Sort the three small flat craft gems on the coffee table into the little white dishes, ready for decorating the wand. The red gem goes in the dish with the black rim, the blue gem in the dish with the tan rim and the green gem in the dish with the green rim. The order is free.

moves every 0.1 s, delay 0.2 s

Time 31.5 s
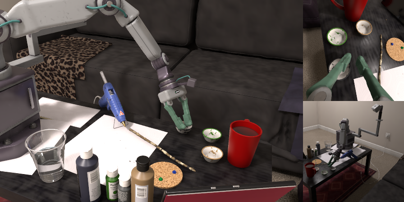C527 R534617429536582455422500438015

R489502460518524506500
R489503461520523505500
R489505460521522503500
R490507460521521502500
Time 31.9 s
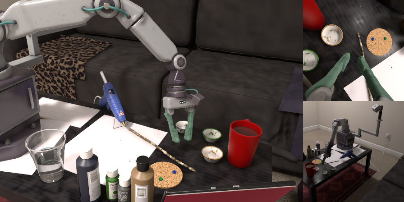C527 R528617410509594466404500472020

R492508465517517500500
R494509473512512499500
R497506485506507499500
hold
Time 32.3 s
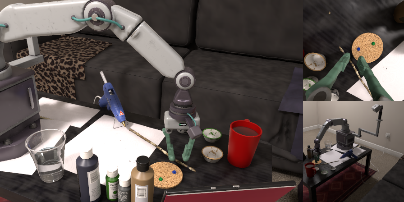C527 R524621391500600497400500504020

hold
hold
R497507499500502500496
R494514498500504500500
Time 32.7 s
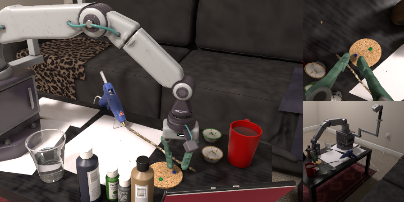C527 R523622389500600500400500508020

R495513499
R497507500500502500500
R491503502500507501500
R484501504500514501500
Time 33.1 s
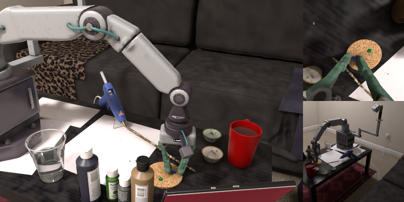C527 R522626388500600500401500512016

R481500506500521500500
R480500508500526500500
R480500511500528500500
R482499513500527501500
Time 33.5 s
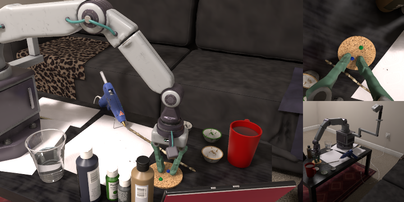C527 R516627390500600500405500531016

R485499512500523501500
R489500510500518500500
R493501507500512500500
R497500504500507501500
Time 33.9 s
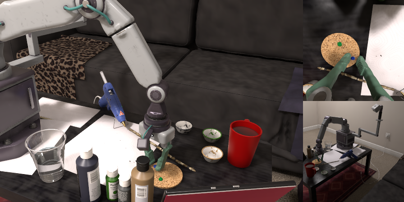C527 R508626395500600500424500565016

hold
R500500500499501499500
R500500498495501495500
R501499497490500492500
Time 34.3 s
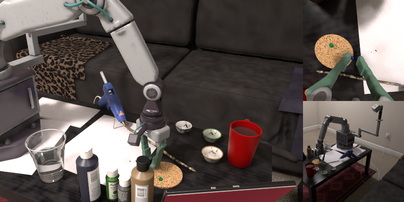C527 R506626397500600500433500574016

R501499498490500492500
R501499500493500494500
R501500499494500496500
R501500499495500496500
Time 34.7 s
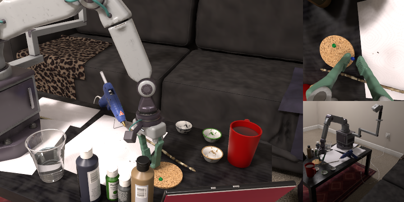C527 R506626396510599489434515574016

R500500500495500496500
R500499500495500496500
R500500500497500497500
hold
